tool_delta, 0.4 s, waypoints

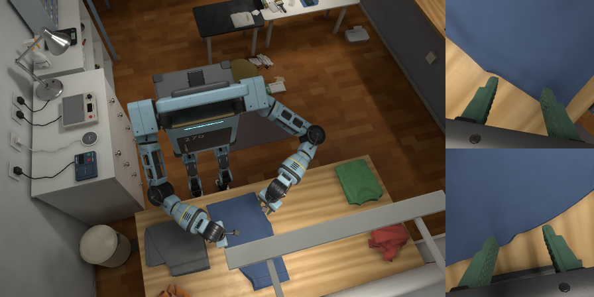R 6 1488 249, 26 96 6, 24 0 -97, 56. L 201 1495 390, -18 97 -18, -69 0 72, 54. Base. Camera 2414, 0 90 44, 100 1 0

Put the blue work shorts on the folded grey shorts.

R503499506500500500504 L507483507498500507507 B500500500
